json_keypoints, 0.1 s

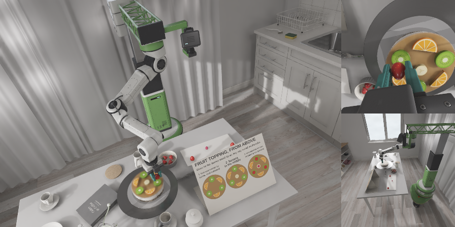R 824 -222 175, 0 1 -100, 27 -96 -1, 28. Base. Camera 1663 -257 1199, -78 17 -60, 32 93 -16
{"arm": {"points": [824.0, -223.0, 294.5, 817.5, -199.4, 174.7, 830.1, -245.3, 174.4]}, "base": [0.0, 0.0, 0.000]}

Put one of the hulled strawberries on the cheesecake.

{"arm": {"points": [827.6, -227.8, 274.1, 820.7, -205.7, 154.1, 832.8, -250.6, 154.1]}, "base": [-0.1, -0.1, 0.000]}
